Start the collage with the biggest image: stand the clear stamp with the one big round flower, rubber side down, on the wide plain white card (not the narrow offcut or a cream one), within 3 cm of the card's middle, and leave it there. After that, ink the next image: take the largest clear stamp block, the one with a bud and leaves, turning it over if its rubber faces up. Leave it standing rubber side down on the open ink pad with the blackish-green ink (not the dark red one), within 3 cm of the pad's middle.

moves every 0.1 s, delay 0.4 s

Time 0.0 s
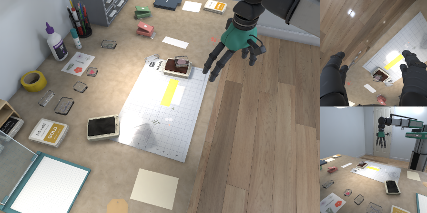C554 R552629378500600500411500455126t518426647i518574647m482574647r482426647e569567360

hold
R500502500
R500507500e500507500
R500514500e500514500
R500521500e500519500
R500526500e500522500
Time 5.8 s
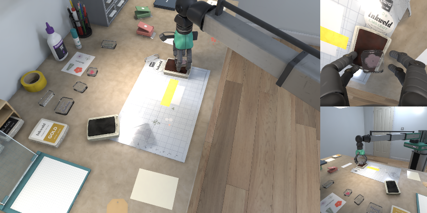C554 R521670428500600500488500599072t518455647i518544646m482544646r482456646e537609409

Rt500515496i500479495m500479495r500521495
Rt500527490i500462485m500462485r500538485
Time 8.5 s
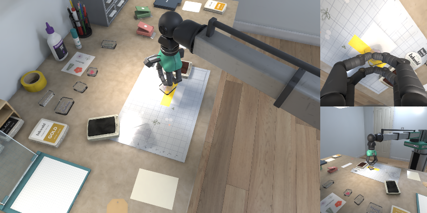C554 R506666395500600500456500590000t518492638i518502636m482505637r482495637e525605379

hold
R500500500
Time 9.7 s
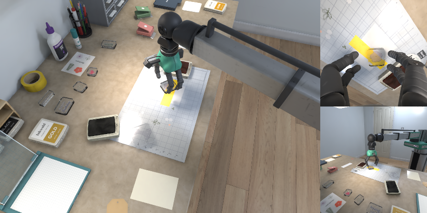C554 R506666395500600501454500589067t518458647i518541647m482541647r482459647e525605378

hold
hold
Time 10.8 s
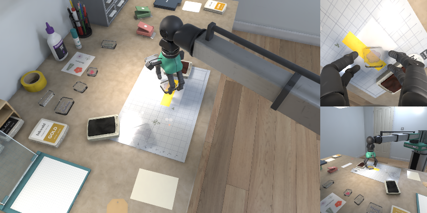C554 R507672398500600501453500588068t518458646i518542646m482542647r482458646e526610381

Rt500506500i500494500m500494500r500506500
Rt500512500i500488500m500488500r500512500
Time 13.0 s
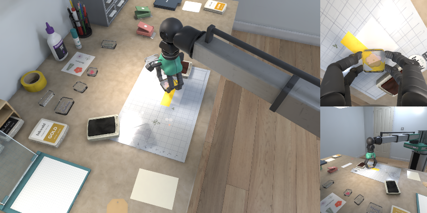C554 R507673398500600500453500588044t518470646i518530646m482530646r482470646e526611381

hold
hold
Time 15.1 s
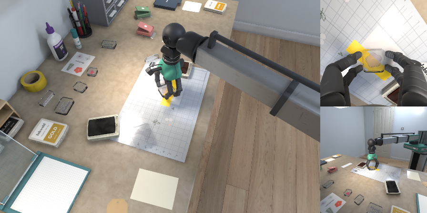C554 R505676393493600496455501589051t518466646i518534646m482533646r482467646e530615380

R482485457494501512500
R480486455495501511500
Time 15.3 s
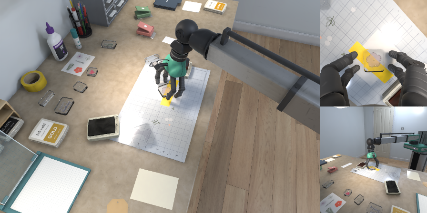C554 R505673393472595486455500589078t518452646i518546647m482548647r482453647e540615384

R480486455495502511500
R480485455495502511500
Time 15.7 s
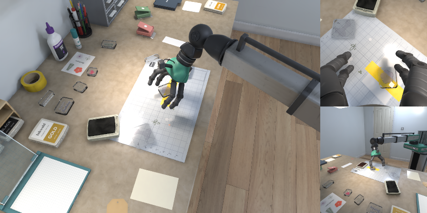C554 R499665377450583475457501590101t518442646i518558646m482559647r482442647e547615375

R483485462496501509500
R487488471497501507500
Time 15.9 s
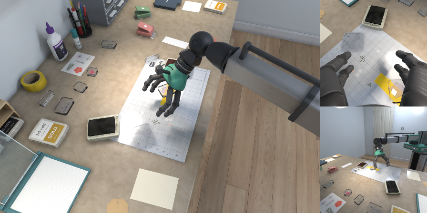C554 R494662367443577473458500591101t518442646i518559646m482559647r482441647e547615366

R492492481498501505500
R496495491
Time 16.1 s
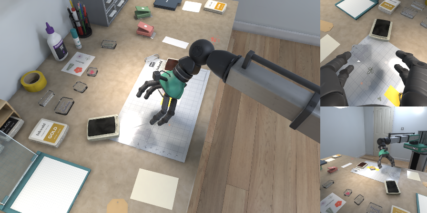C554 R489659357436572471459501591101t518441646i518559646m482559647r482441647e547615358

R499498497
hold
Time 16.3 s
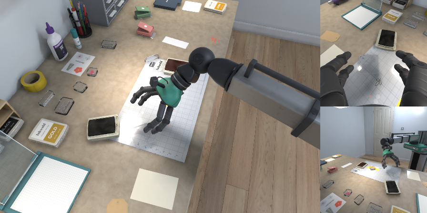C554 R486656350432567470460501592101t518441646i518559646m482559647r482441647e547615351

R500500500500500500500
hold
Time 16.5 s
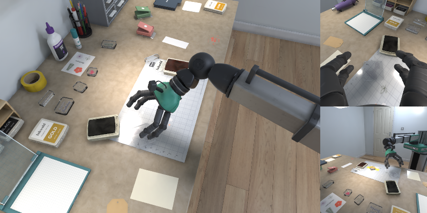C554 R483653344429563470461501592101t518441646i518559646m482559647r482441647e547615347

R500505500e500505501
R500513500e501513501
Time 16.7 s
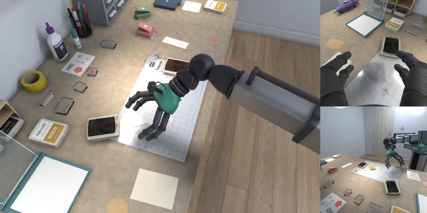C554 R483653343428562469461501592101t518441646i518559646m482559647r482441647e547615346

R500521501e500519500
R500525501e499522500
R500526500e499522500
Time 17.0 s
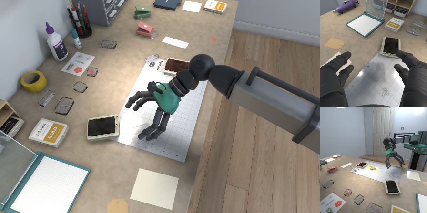C554 R483653343428562469461501592101t518441646i518559646m482559647r482441647e547615346

R500523499e500521500
R500516500e502519500
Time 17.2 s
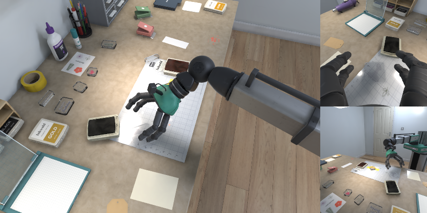C554 R483655343428562469461501592101t518441646i518559646m482559647r482441647e547617346

R500507500e501509501
R501501500
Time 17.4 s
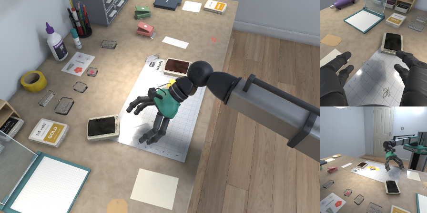C554 R483661343428563469461501592101t518441646i518559646m482559647r482441647e547622346

hold
R500500500
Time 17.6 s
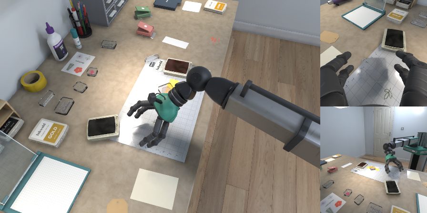C554 R483666343428563469461501592101t518441646i518559646m482559647r482441647e547627346

hold
Rt500508500i500495500m500496500r500504500
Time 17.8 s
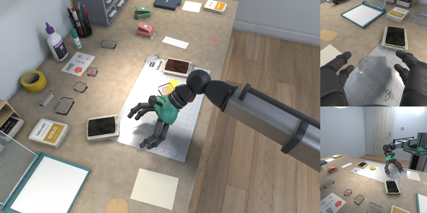C554 R483668343428562469461501592101t518441646i518559646m482559647r482441647e547630346

R500504500501500498500t500515500i500487500m500488500r500512500
R499507500502500496500i500487500m500488500r500512500
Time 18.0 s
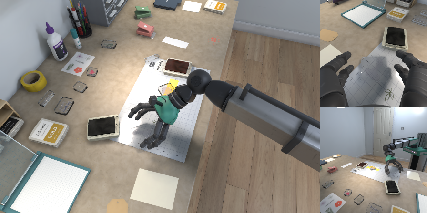C554 R483668343428562469461501592101t518441646i518559646m482559647r482441647e547629346

R499508500502500495500t500507500i500487500m500488500r500512500
R499509500502500495500i500495500m500490500r500505500
R499508500502500495500t500501500i500495500m500495500r500505500
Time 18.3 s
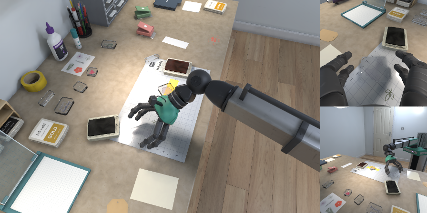C554 R483668343428562469461501592099t518443646i518558646m482559647r482442646e547629346

R499507500502500496500t500504500i500497500m500501500r500501500
R500505500t500502500i500487499m500487499r500513499
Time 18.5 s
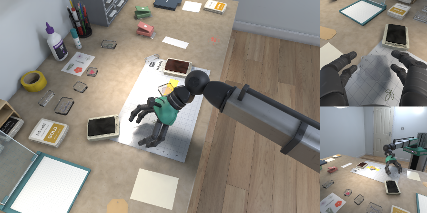C554 R483670343431566471461500592076t518455646i518547646m482549647r482452646e546629346

R500502499500500499500t500514499i500470494m500468494r500532494
Rt500526495i500456485m500451485r500548485
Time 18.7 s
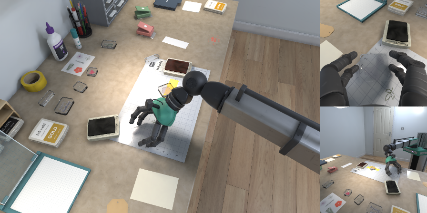C554 R483672343433569472461500592071t518456646i518543646m482545647r482455646e544629345

Rt500499500i500510501m500495500r500503500
Rm500494500
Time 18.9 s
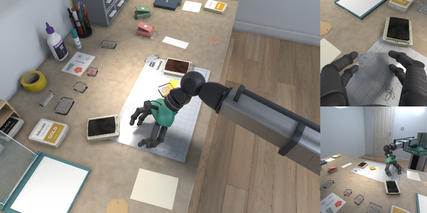C554 R483673343435571472461500592067t518458646i518541646m482545647r482455646e543629345

R500499500500500500500r500503500
R501492500500500505500m500492501r500505501
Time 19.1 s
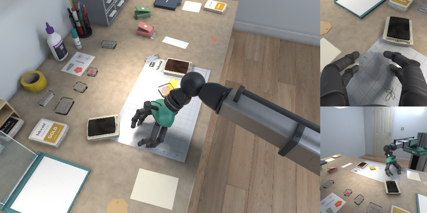C554 R483673343435571473461500592042t518465646i518523644m482544646r482458646e543630345

R503485500501500511500m500491500r500506500
R506481498509500516500m500491500r500508500
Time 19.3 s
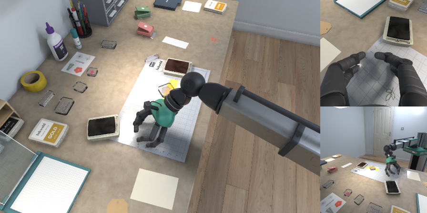C554 R483673343435571473461500592032t518470645i518518643m482545646r482457646e543630345

R508480497518501518500m500491499r500509500
R509482495523503516500m500490499r500510500
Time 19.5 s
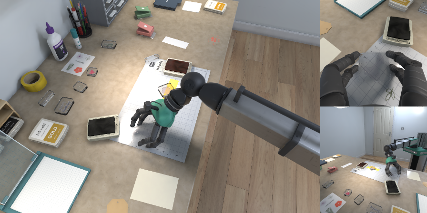C554 R483673343435571473461500592058t518461646i518536646m482545646r482456646e543630345

R508486495525504512500m500489499r500511500
R506491495527504507500r500512499
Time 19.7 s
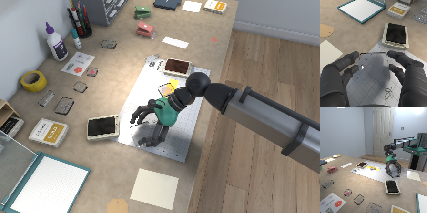C554 R483669343428564474461493592063t518460646i518539646m482544647r482455647e546629344

R505495495528505502500m500489499r500513499
R505498494528506498500m500488499r500514499
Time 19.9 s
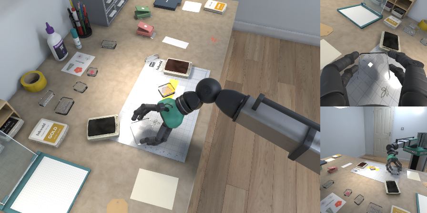C554 R485665342421558482463479591063t518460646i518540646m482544647r482455647e553629338

R505499494528506495500r500515499
R504500494528505491500m500487499r500516499
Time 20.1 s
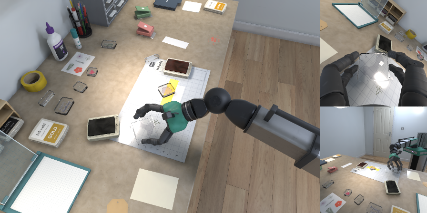C554 R487662342415552499470454583063t518460646i518540646m482543647r482455647e559629330

R503501494526505489500m500486499
R502501495525506487500r500517498
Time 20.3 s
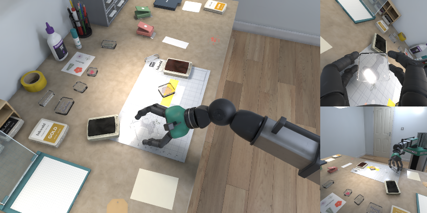C554 R487661341415551510473440576063t518460646i518540646m482543647r482455647e561629321

R501500495525506485500m500485498r500518498
R501500495523505483500r500519498
